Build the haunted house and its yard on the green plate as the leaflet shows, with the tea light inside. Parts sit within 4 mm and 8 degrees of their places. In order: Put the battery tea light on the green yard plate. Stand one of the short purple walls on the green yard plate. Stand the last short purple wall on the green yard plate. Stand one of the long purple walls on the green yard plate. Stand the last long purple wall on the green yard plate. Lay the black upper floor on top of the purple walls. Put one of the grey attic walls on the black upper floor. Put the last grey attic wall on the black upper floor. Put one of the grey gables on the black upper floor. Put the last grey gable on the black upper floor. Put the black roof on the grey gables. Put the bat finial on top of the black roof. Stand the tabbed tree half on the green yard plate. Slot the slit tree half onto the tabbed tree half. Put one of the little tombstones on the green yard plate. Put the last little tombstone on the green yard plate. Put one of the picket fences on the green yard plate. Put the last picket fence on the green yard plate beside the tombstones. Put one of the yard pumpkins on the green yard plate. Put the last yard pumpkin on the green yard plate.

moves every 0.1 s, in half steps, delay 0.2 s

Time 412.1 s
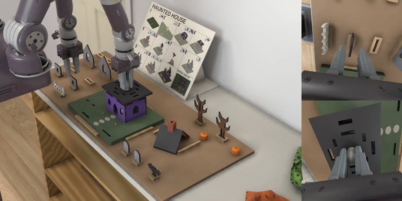C533 R470746652500600500419500441018e445627629 L413756701500600500581500559028e402631696

hold
hold
R500500498
Re525486516
R500498498
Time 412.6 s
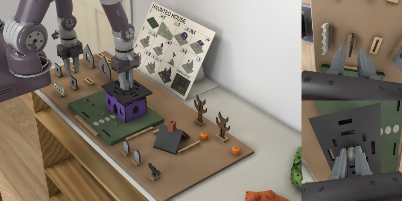C533 R470746652500600500419500441018e445627629 L413756701500600500581500559028e402631696

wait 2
R494500495500498500500
R489504491
R491504493
R496502496
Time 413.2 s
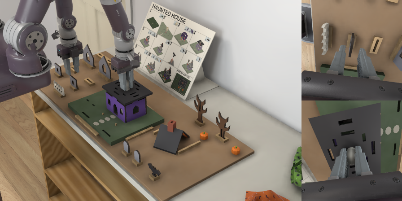C533 R470746651500600500419500441018e446627629 L413756701500600500581500559028e402631696

R498504498500500502500
R498508500
R500512500
R498512500
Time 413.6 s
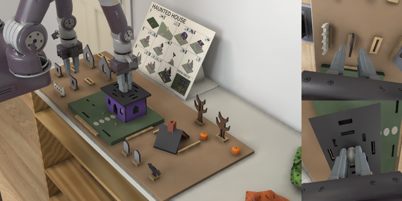C533 R469747650500600500419499441018e446628629 L413756701500600500581500559028e402631696

R498506498
hold
R498500498
hold
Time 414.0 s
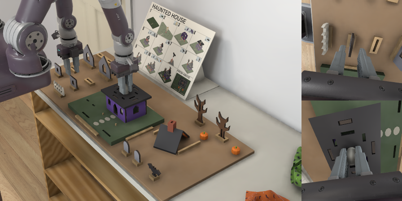C533 R469750651499600500419499441018e447630629 L413756701500600500581500559028e402631696

R498500498500500500529 L500500498
L500508498
R498498498 L498520498
R500484500 L498538500
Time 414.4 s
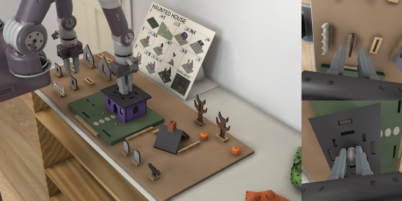C533 R469750650499600500419499441036e447630629 L413756701500600500581500559028e402631696

R500466500 L498548500
R500446498500502500500 L498542498
R503438494500504500500 L498528498
R520450476500514500500 L498514498
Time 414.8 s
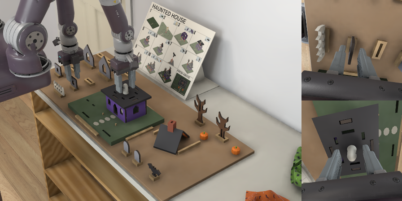C533 R469746650499600500419499441047e446627629 L413765701500600500581500559028e404638697

R542470454500528500500
R564494430500546500500
R579512415498560500500
R584524407498570500500
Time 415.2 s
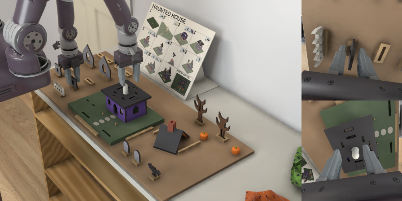C533 R475737644500600501412500453047e445620623 L413768701500600500581500559028e406642697

R584526407500578498500
R583528409500578498500
R583528409498576498500
R579526411498566498500
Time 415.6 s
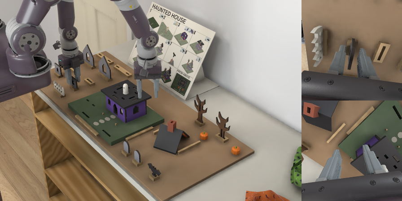C533 R493742626499600501400499502047e456625612 L413768701500600500581500559028e405642697

R571524418500554498500
R553518439500534498500
R535512463498520498500
R515504483
